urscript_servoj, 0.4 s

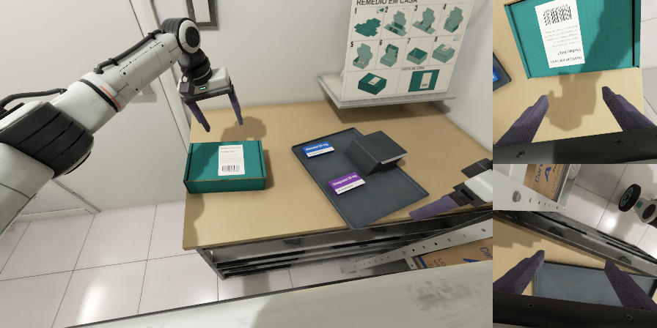R joints 58 109 -78 115 92 -65 -8, 284 -524 899, 8 2 -100, -24 97 0, 112. L joints 81 2 -68 45 77 -86 34, 618 -3 961, 7 -25 -97, 10 97 -24, 100. Torso joints 390. Base. Head -8 52. Camera 144 -10 1352, 61 -9 -79, -14 -99 0
servoj([1.0209, 1.9037, -1.3629, 2.0009, 1.6138, -1.1284, -0.1389]) # right
rq_move(32) # right
servoj([1.4158, 0.0367, -1.1836, 0.7787, 1.3368, -1.5075, 0.5967]) # left
rq_move(56) # left
set_torso([0.390])
set_base([0.000, 0.000, 0.0000])
set_head([-0.1395, 0.9088])

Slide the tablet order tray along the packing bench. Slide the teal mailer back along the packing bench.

servoj([0.9758, 1.8010, -1.4170, 1.9393, 1.5487, -1.0403, -0.0925]) # right
servoj([1.3124, 0.0615, -1.2373, 0.8207, 1.3136, -1.4025, 0.6047]) # left
set_torso([0.392])
set_head([-0.1422, 0.9077])
